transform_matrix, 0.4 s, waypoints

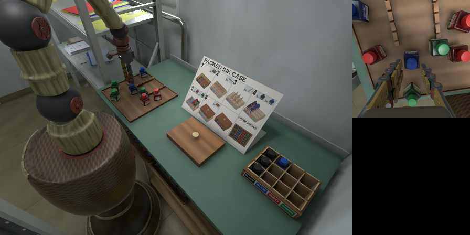R 290 405 108, 0 0 -100, 22 -98 0, 38. Base. Camera 231 -543 715, 23 66 -72, 94 -35 -2
matrix: 0.976 0.220 -0.001 0.290 0.220 -0.976 -0.002 0.405 -0.001 0.002 -1.000 0.108; gripper: 0.038
base: 0.000 0.000 0.000

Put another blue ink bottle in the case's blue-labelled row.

matrix: 0.975 0.224 0.002 0.292 0.224 -0.975 -0.002 0.404 0.002 0.002 -1.000 0.082
